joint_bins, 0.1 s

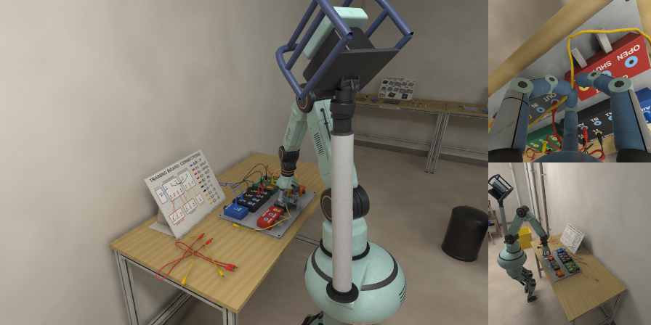R joints 39 20 126 9 29 -71, 290 -242 921, 0 0 -100, 91 42 0, 4, tips 0 -6 132, 15 9 142, -4 5 132. Torso joints 290. Base. Camera -204 926 1661, 48 -78 -39, -85 -53 0

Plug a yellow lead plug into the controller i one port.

128 128 128 128 128 128 19 128 117 131 130 129 124 117 134 131 128 128 128 128
